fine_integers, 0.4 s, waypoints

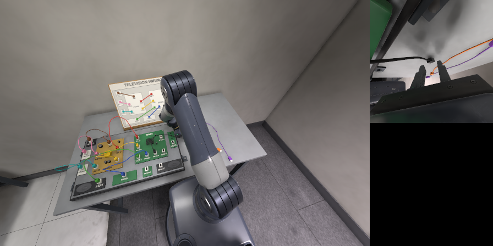R 429 -21 38, -34 -59 -73, 87 -49 0, 32. Base. Head -15 51. Camera 15 134 722, 61 -16 -78, -26 -97 0
42917,-2062,3785,22681,13232,-8969,3172,0,0,0,-2622,8886

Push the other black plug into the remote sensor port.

42474,-2897,1466,22809,13215,-8960,3172,-1,-1,0,-2609,8885
